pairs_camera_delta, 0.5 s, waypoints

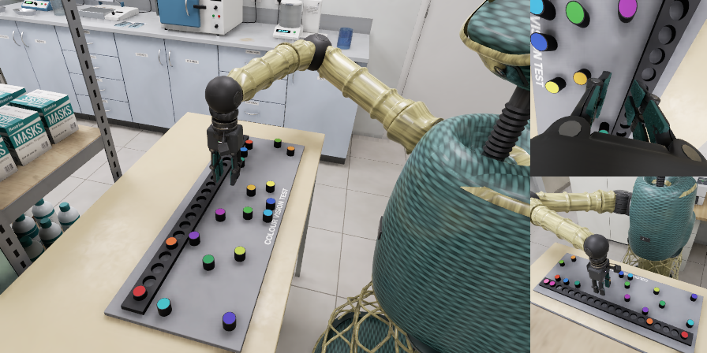R -106 -8 920, -4 80 60, -97 -18 17, 36. Camera 1486, 4 -80 -60

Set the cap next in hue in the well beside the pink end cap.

position x=-6 y=+71 z=-85 rotation rx=-0.3 ry=-0.1 rz=+0.0
